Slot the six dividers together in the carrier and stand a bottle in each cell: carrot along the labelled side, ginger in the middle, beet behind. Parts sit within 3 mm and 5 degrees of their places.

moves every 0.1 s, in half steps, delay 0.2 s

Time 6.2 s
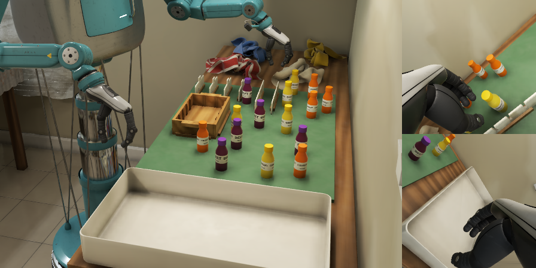C527 R446638515492597475596500471042t515518624i521575626m504575626e355588545 L571644679500600500403500525026t515474624i521433625m504432625e482599716

E532505
E564509
E595513
E612516
E611516
E592513
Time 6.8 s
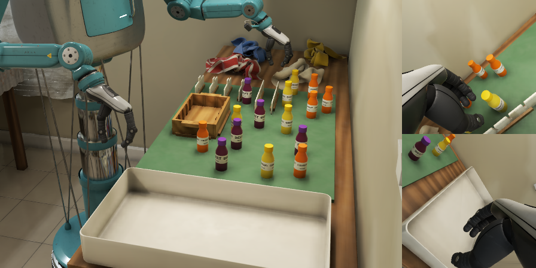C527 R446638515492597475596500471042t515518624i521575626m504575626e355588545 L571644679500600500403500525026t515474624i521433625m504432625e482599716

E559508
hold
hold
hold
hold
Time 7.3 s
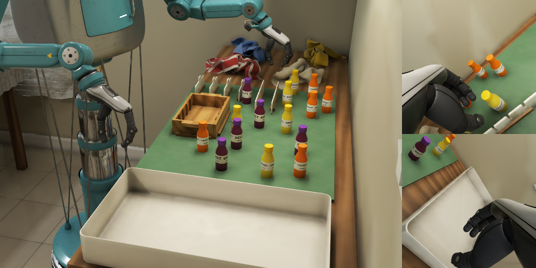C527 R446638515492597475596500471042t515518624i521575626m504575626e355588545 L571644679500600500403500525026t515474624i521433625m504432625e482599716

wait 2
L494506502
L486514505498500502500
L472526507492500502500
L460540512486500505500
L449558518482500505500
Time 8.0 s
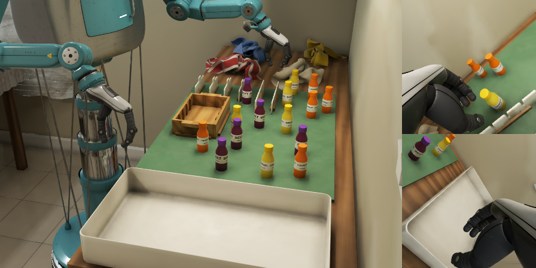C527 R446638515492597475596500471042t515518624i521575626m504575626e355588545 L570645680500600499403500525026t515474624i521433625m504432625e480600716

L447568518478500505500
L461570514480500505500
L478564509486500505500
R500500500 L490548504492500502500
L496530502
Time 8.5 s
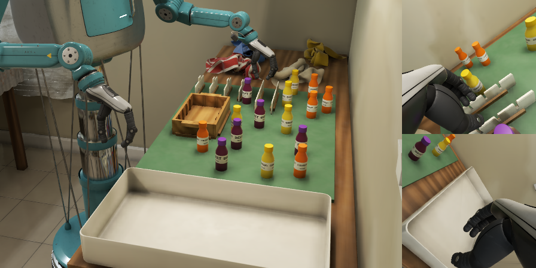C527 R446638515492597475596500471042t515518624i521575626m504575626e355588545 L558660683496599484403500525026t515474624i521433625m504432625e470603721

L500512500
hold
hold
L500500500
hold
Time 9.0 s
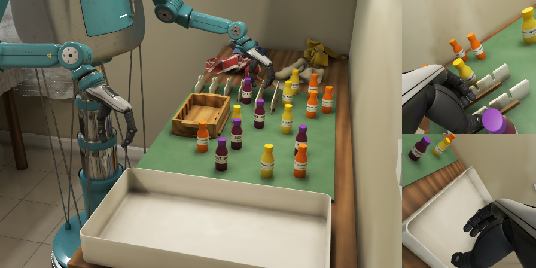C527 R446638515492597475596500471042t515518624i521575626m504575626e355588545 L557667683495598480403500525026t515474624i521433625m504432625e469603720

L500508500t500495500i500504500m500504500
L500524502
L500534502498500500500t500495500i500505500m500504500
L500534502t500496500i500505500m500504500
L500524502t500496500i500505500m500504500
Lt500496500i500505500m500504500
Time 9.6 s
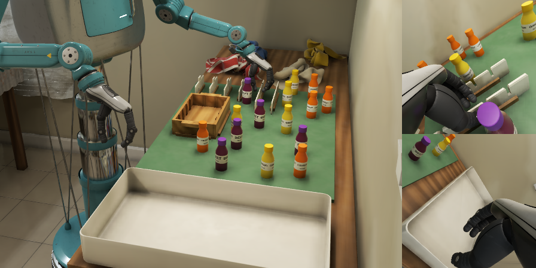C527 R446638515492597475596500471042t515518624i521575626m504575626e355588545 L557672683495598479403500525017t515469624i521437625m504437625e470603719

L500502500t500496500i500505500m500505500
Lt500496500i500505500m500505500
Lt500496500i500505500m500505500
Lt500496500i500506500m500505500
Lt499500500i500501500m500505500
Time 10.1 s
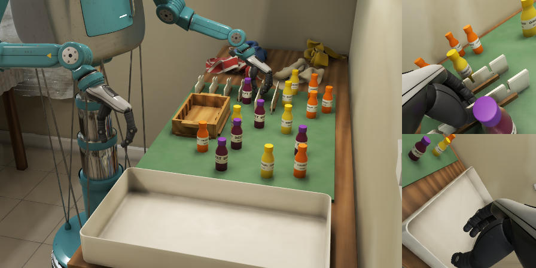C527 R446638515492597475596500471042t515518624i521575626m504575626e355588545 L557675683495598479403500525004t516463625i521445626m504444625e471603718

Lt500496498i500503498m500500499
L500496500t501490496i499507496m500501498
L500486500t501484495i499509496m500502498
L500466500t501484495i499510496m500504498
L500446500
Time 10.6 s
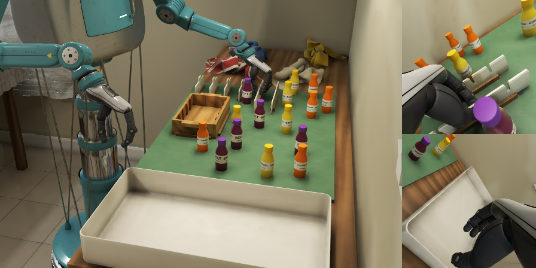C527 R446638515492597475596500471042t515518624i521575626m504575626e355588545 L557673683495598479403500525001t515462624i521447626m504445625e471603719

L500426500t502486495
L500410498
L492408492
L477420479
L458442462502502500500
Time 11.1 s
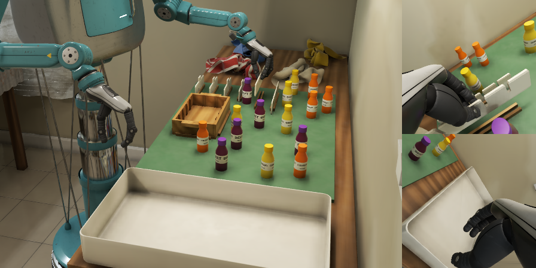C527 R446638515492597475596500471042t515518624i521575626m504575626e355588545 L556654683495598480403500525000t515461624i521446626m504445625e468602725

L439466443
L429488431
L425502427502500498500
L423512425502502498500
L423518425
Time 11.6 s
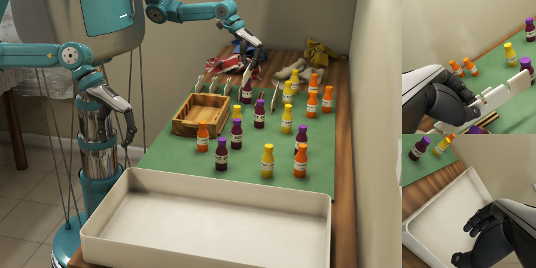C527 R446638515492597475596500471042t515518624i521575626m504575626e355588545 L543646670496598481403501525000t515461624i521446626m504445625e460604724

L425518427502502500500
L425518427e459510474
L423518427502502498500e474502493
L425518429e482502497
L431520435e492502496
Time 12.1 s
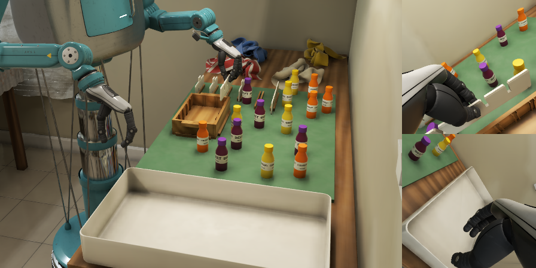C527 R446638515492597475596500471042t515518624i521575626m504575626e355588545 L522650651497598483404501526000t515461624i521446626m504445625e447609714

L439522443500502500500e498502494
L456522460e498502492
L477522479e502500496
L492516492e506498502
L498508498e504498502
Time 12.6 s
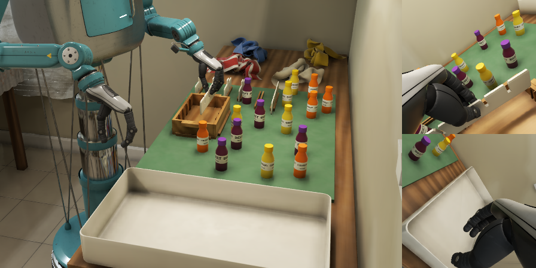C527 R446638515492597475596500471042t515518624i521575626m504575626e355588545 L507655637498599484404502527000t515461624i521446626m504445625e444610713

Le502500500
hold
hold
L500508502502494500500e500502496
L500514502504490500500e502502492
L500510502
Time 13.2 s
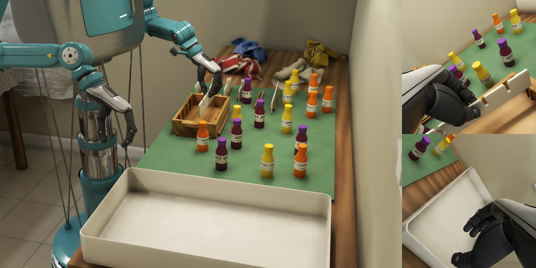C527 R446638515492597475596500471042t515518624i521575626m504575626e355588545 L507657636497599484404502528000t515461624i521446626m504445625e445610713

hold
hold
hold
hold
hold
L502504500500498498500
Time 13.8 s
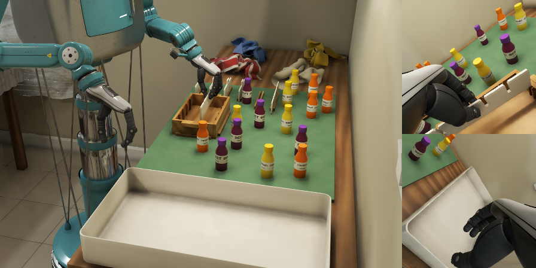C527 R446638515492597475596500471042t515518624i521575626m504575626e355588545 L507659637498599485403502523000t515461624i521446626m504445625e445610712

L502508500
L502510498
L500508498
L500506498t502487495i499512495
L500504498
L500508498
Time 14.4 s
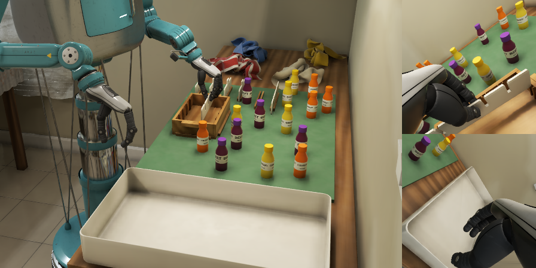C527 R446638515492597475596500471042t515518624i521575626m504575626e355588545 L507661636499599485403503523000t515461624i521446626m504445625e444610711

L500512500498500500500
L500518504496500502500
L500522504494500502500
L500528504494500502500
L500532502494500500500
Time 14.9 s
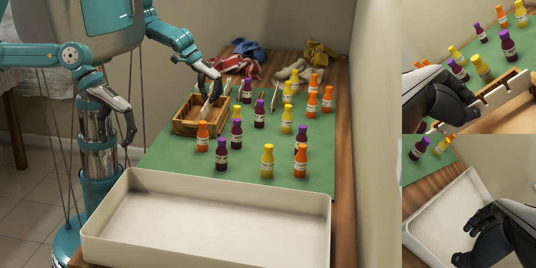C527 R446638515492597475596500471042t515518624i521575626m504575626e355588545 L507664636499599484403502523000t515461624i521447626m504445625e444610711

L500534502
L500532502
L500520500
hold
hold
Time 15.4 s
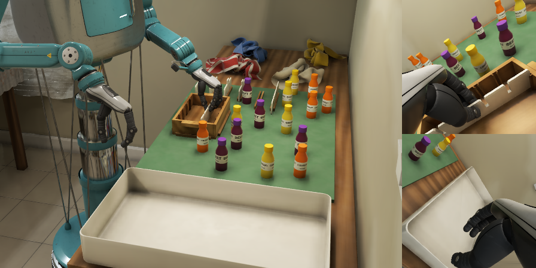C527 R446638515492597475596500471042t515518624i521575626m504575626e355588545 L507672637498598480403503522000t515461624i521447626m504446625e443610711

Lt501490497i499508497m500503499e510500506
L500502500500498502500t500497499i500503499m500501500
Lt500501500i500499500m500499500
L500500500t500501500i500499500m500499500
L500492500t500502500i500498500m500498500
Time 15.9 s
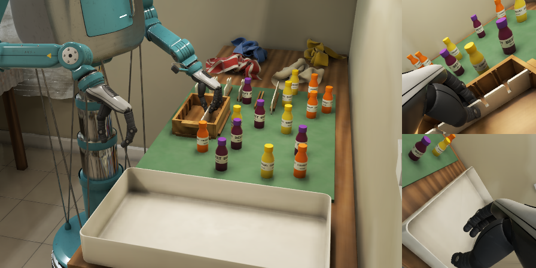C527 R446638515492597475596500471042t515518624i521575626m504575626e355588545 L507673637498598480402502522001t515462624i521447626m504445625e445610712

L500480500t500502500i500498500m500497500e506496508
L504466502t500506500i500493500m500494500e511496514
L510456504502502498500t500510500i500488500m500489500
L533460515506506496500t500515500i500484500m500485500
L557468524512510493500t500513500i500486500m500487500
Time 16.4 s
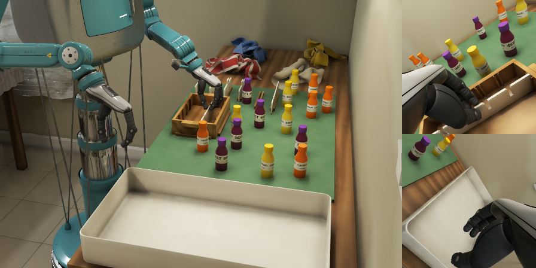C527 R446638515492597475596500471042t515518624i521575626m504575626e355588545 L508667637498598480402502522012t515467624i521441626m504440625e446610714

L575478533518516491500
L586482538522520489500
L590484540525522487500
L590484540525522487500
L590484540525522487500
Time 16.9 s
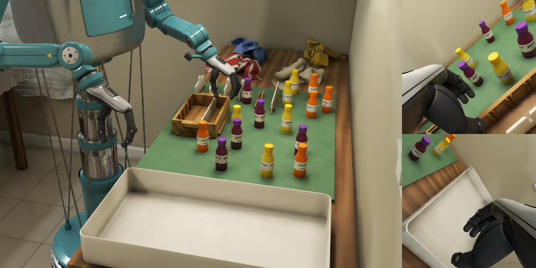C527 R446638515492597475596500471042t515518624i521575626m504575626e355588545 L523661644503600492406505533041t515481624i521425626m504425625e459607718

L590482540525522487500
L590484540525522485500
L590484540525522485500
L590484540525522487500
L588484538525522487500
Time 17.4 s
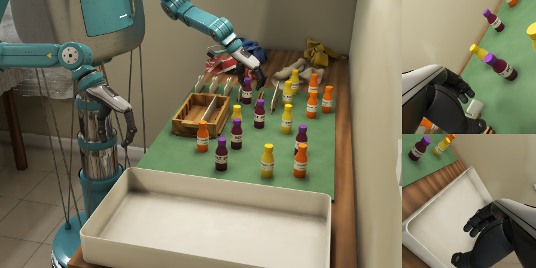C527 R446638515492597475596500471042t515518624i521575626m504575626e355588545 L547657656516598514415506553042t515482624i521425626m504425625e477599721

L588486540523522487500
L586488540521520487500
L578492537518516489500
L563498529512510493500
L541508518506506498500
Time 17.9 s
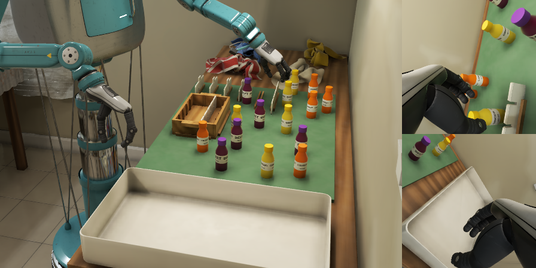C527 R446638515492597475596500471042t515518624i521575626m504575626e355588545 L571653667532590531428502569042t515482624i521425626m504425625e491591720

L518514507
L504512502
L500504500500500498500
hold
hold
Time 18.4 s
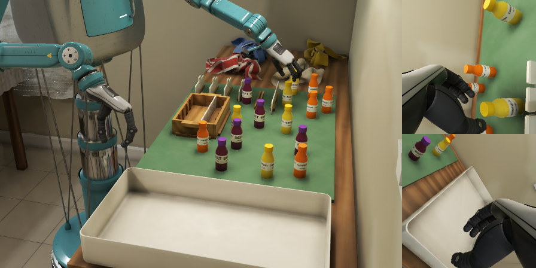C527 R446638515492597475596500471042t515518624i521575626m504575626e355588545 L581654671536587534432500573042t515482624i521425626m504425625e495588717

hold
L500516500t500494500i500507500m500505500
L500530502
L502534502t500494500i500507499m500505500
L500530500t500495500i500507499m500505500
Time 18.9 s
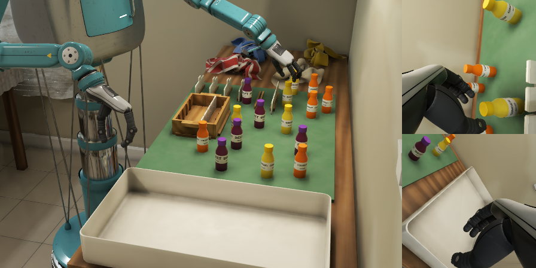C527 R446638515492597475596500471042t515518624i521575626m504575626e355588545 L581656672536587534432500573036t515479624i521428626m504428625e495590715

L500520500t500496500i500506500m500505500
Lt500496500m500505500
Lt500495500i500504500m500505500
Lt500500499i499500500m500505500
Lt500501500m500505500
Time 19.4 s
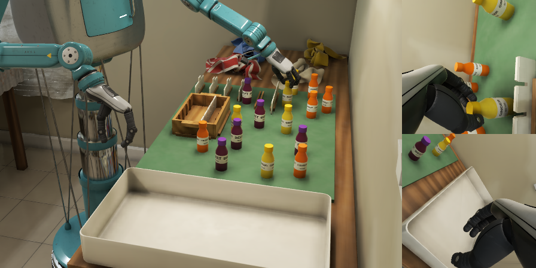C527 R446638515492597475596500471042t515518624i521575626m504575626e355588545 L581661672536587534432500573023t515473625i521436626m504435625e495591713

Lt500496499i500503499m501500500
Lt501489498i500507498m500500499
L500498500t501487497i500507498m500501499
L500492500
L502482498t501490498i499507498m500503499
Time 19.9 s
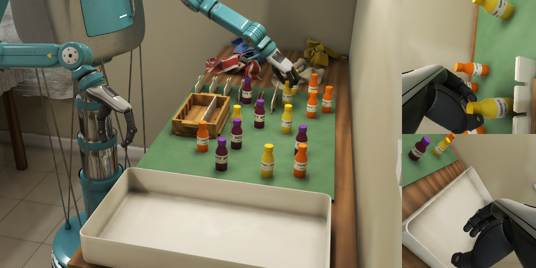C527 R446638515492597475596500471042t515518624i521575626m504575626e355588545 L581661672536587534432500573020t515472624i521437625m504437625e495591713

L512470495
L524462493i500508498
L534472491t501489497m501504498
L534490489t501488496i500510497
L522506491t501487496
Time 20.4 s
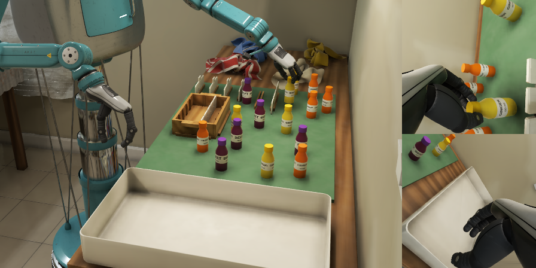C527 R446638515492597475596500471042t515518624i521575626m504575626e355588545 L584655671536587534432500573019t515471624i521437626m504437625e498588713

L508514498
hold
L498504500
hold
hold
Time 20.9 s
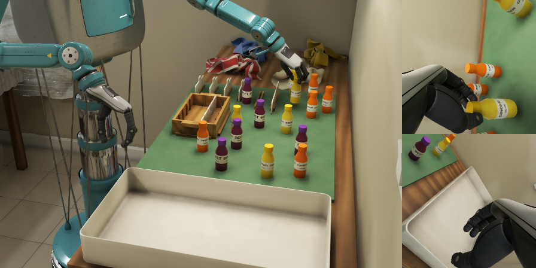C527 R446638515492597475596500471042t515518624i521575626m504575626e355588545 L588656669536587534432500573018t515471624i522438626m505437625e499588708

hold
L502510502496500502500
L502520504492500504500
L502520502
L502516500
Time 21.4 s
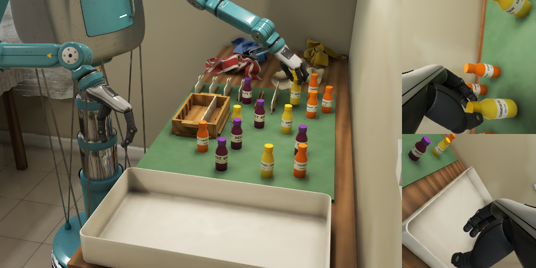C527 R446638515492597475596500471042t515518624i521575626m504575626e355588545 L588658670535588532432501573018t515471624i522438626m505437625e499588708

L500510500
L500508500
hold
hold
hold
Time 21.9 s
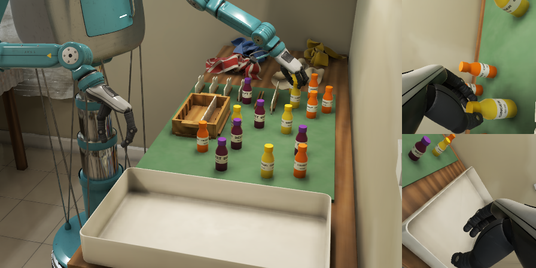C527 R446638515492597475596500471042t515518624i521575626m504575626e355588545 L589661670535589531432501573018t515471624i522438625m505437625e500588705

Lt501493499i499505499m500502500
Lt501500500i500500501m500500501
Lt500501500i500499500m500499500
Lt500501500i500498500m500498500
Lt500501499i500498499m500497499
L500500500t500502500i500497500m500497500
L500488500t500508500i500491500m500492500
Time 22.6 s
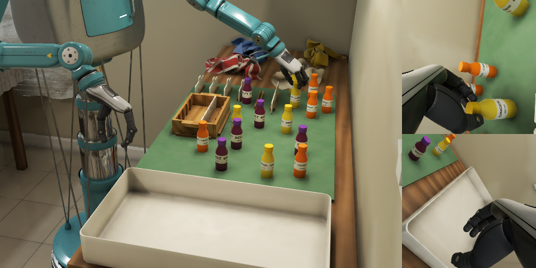C527 R446638515492597475596500471042t515518624i521575626m504575626e355588545 L588662670535589531432501573022t515473624i522436626m504436625e500588705

L500476502498498500500t500509500i500490500m500491500
L496466504496496502500t501506500
L490464506492494504500m500496500
L481472515484488509500
L475484519479480513500e492492544
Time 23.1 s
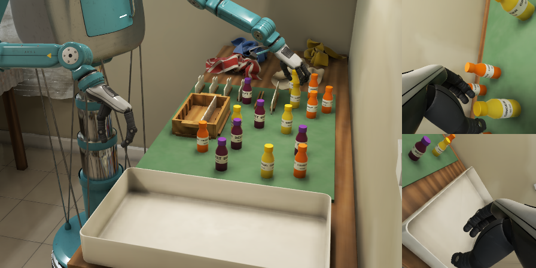C527 R446638515492597475596500471042t515518624i521575626m504575626e355588545 L588656670533589530430502572041t515481624i522426626m504426625e499587709

L471492521475478517500e490492540
L471496523475476517500e486496539
L469500523473476517500
L469506523473476517500
L473512523473476517500
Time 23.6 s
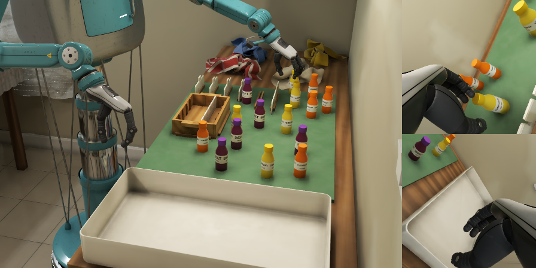C527 R446638515492597475596500471042t515518624i521575626m504575626e355588545 L580653675517597515418506557042t515482624i522425626m504425625e496586720

L475522521475476517500
L481528517475476517500
L487534515475478515500
L490536510477480513500
L494538506481482513500
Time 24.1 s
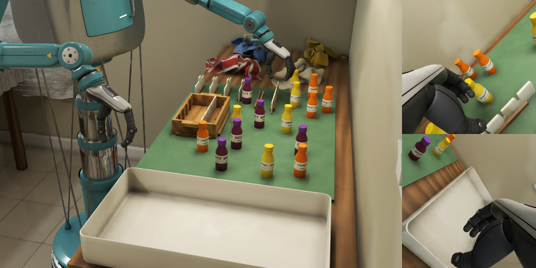C527 R446638515492597475596500471042t515518624i521575626m504575626e355588545 L573658679501600493407503536042t515482624i522425626m504425625e492587726

L498532504486488509500
L500526502494494504500
L498516500498498500500
L500506500
hold
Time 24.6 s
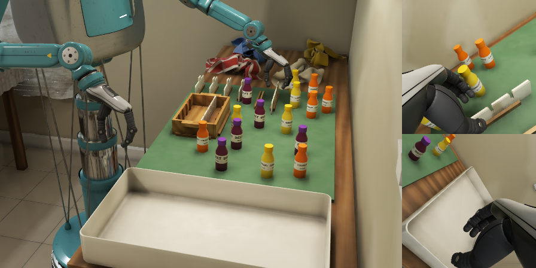C527 R446638515492597475596500471042t515518624i521575626m504575626e355588545 L572667680495598480403500525042t515482624i522425626m504425625e491590723

hold
hold
L500494500t500494500i499506500m500505500
L500488500
L500490500i500506500m500505500
L500496500t500499500i500501500m500501500
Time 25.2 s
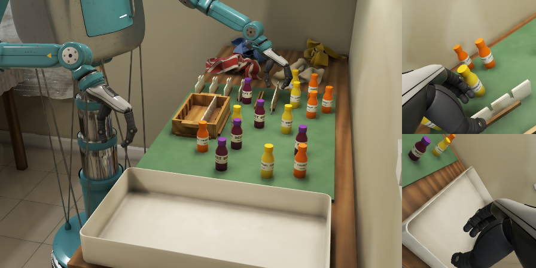C527 R446638515492597475596500471042t515518624i521575626m504575626e355588545 L572666680495598480403500525034t515478624i521429626m504428625e491590723

L500504498t500497499i500503499m500501499
L500510500t500499500i500501500m500502500
L500508500t500499500i500502500m500501500
Lt500495499i500504499m500502500
Lt500499500i500501500m500501500
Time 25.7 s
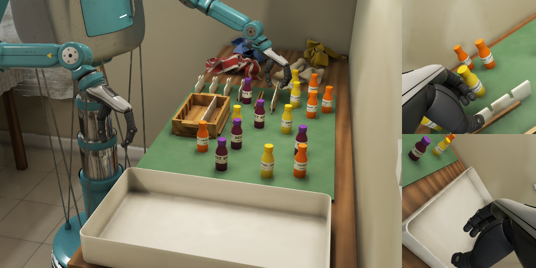C527 R446638515492597475596500471042t515518624i521575626m504575626e355588545 L572667680495598480403500525028t516475624i521432625m504431625e491590723

Lt500498500i500501500
Lt500495499i500503499m500502499
L500510500t500497500i500504500m500504500
L500526500502498502500t499498501
L500536498t499499501i500502501m500503501
L500536498500500500500t500498501i500504501m500504501
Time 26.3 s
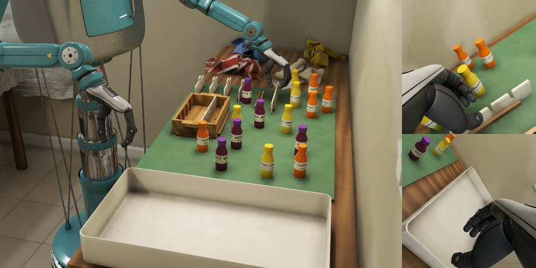C527 R446638515492597475596500471042t515518624i521575626m504575626e355588545 L572667680495598480403500525019t516470623i521437624m504434624e491590722

L500526500t500496500i500504500m500504500
L500514502t500495500i500506500m500505500
Lt500495500i500506500m500505500
Lt500495500i500506500m500505500
Lt500495500i500506500m500505500
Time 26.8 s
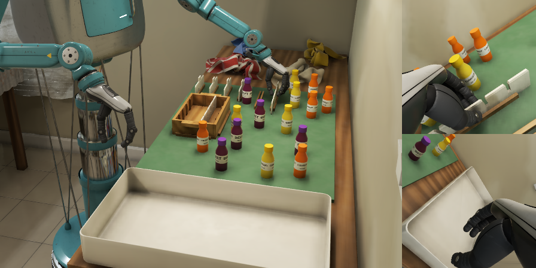C527 R446638515492597475596500471042t515518624i521575626m504575626e355588545 L572675680494598480403500525010t515466624i521442626m504440625e492592716

Lt500500499i500502499m500505500
Lt500498500i500503499
Lt501492498i500506498m500501499
L500494500t501486496i499509497m500501498
L500482500t502483494i499511496m500503498
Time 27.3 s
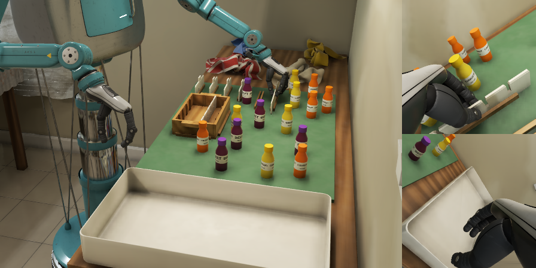C527 R446638515492597475596500471042t515518624i521575626m504575626e355588545 L572675680495598480403500525003t515464625i521447626m504447626e492592716

L498462500t501484494m500504498
L494438498i499512495
L482420491m500505498
L463412478
L440418467502502500500
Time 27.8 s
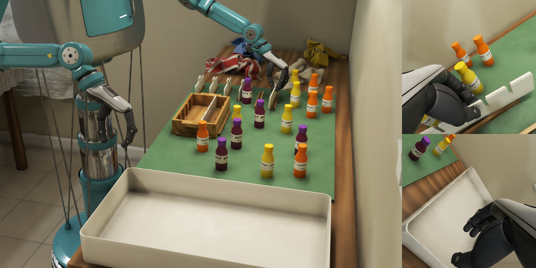C527 R446638515492597475596500471042t515518624i521575626m504575626e355588545 L571667680495598480403500525000t515462624i522447626m504445625e491590723

L422434455
L408456450502502498500
L402474446
L399486444
L399492444500502500500
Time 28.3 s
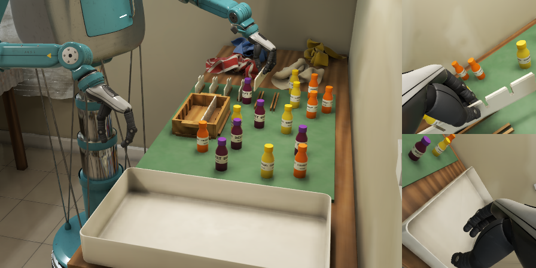C527 R446638515492597475596500471042t515518624i521575626m504575626e355588545 L555648671496598482403501525000t515462624i522448626m504446626e482588736

L399500444502502500500
L399502444
L397504444502502500500
L400504446
L400506446t503484495e445530468
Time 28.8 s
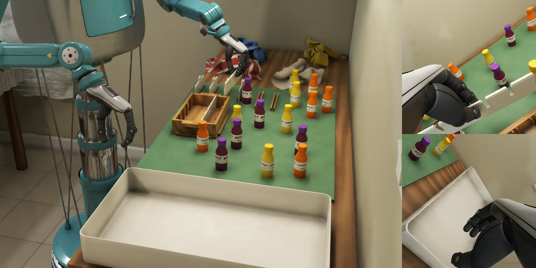C527 R446638515492597475596500471042t515518624i521575626m504575626e355588545 L526647655497599483404502526000t515462624i522448626m504446626e465599732

L400510446502502500500e444528464
L410522452e444526466
L428538461e451520470
R500500500 L453544474500500500500e463512480
L477538487
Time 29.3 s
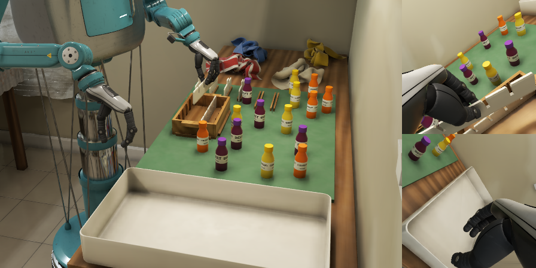C527 R446638515492597475596500471042t515518624i521575626m504575626e355588545 L502649643497599484404502527000t515462625i522448626m504446626e453605725

L492524496
hold
L500502500
hold
hold
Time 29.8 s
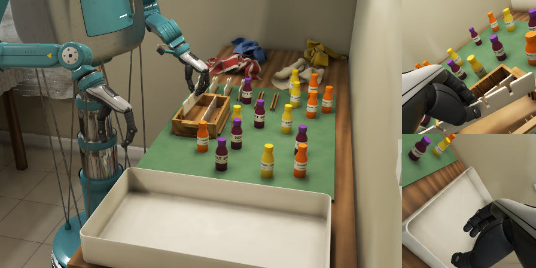C527 R446638515492597475596500471042t515518624i521575626m504575626e355588545 L496657639497599484404502527000t515462625i522448626m504446626e447607722

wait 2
L502502504500488496500
L502506506500476494500
L500508504500480496500
L498508500
L500506500
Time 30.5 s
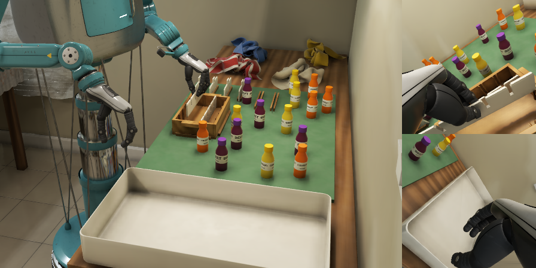C527 R446638515492597475596500471042t515518624i521575626m504575626e355588545 L496658640501599484402504517000t515462625i522448626m504446626e444607720

L500504500
hold
hold
hold
L498500498500500502500
L498502498
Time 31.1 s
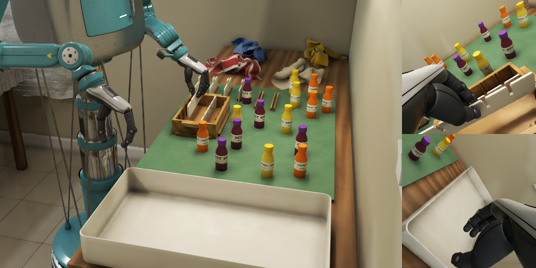C527 R446638515492597475596500471042t515518624i521575626m504575626e355588545 L496659640502599484401504516000t515462625i522448626m504446626e442608719

L498506500
L500508500t503484494m500506496
L500508500
L500506498
L500506498
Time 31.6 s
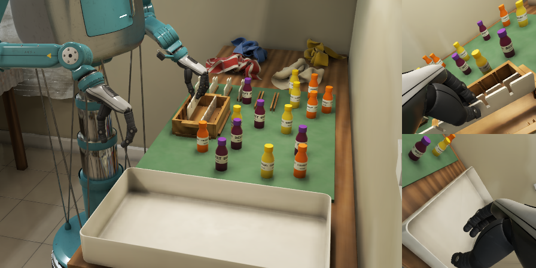C527 R446638515492597475596500471042t515518624i521575626m504575626e355588545 L496660639501599484401504516000t515462625i522448626m504446625e442608719

L500508498
L500512500498500500500
L500516504494500500500
L500522506494500502500
L500528504494500502500
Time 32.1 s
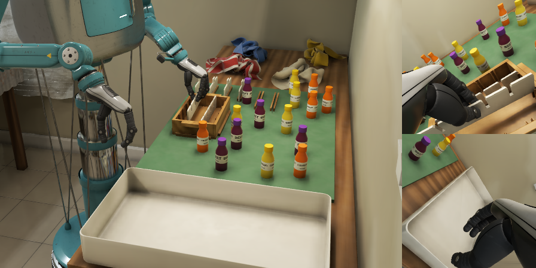C527 R446638515492597475596500471042t515518624i521575626m504575626e355588545 L496663639501599483401504516000t515462625i522448626m504446625e442608718

L502532502
L500536502e504500498
L500532500498500500500
L500520500
hold
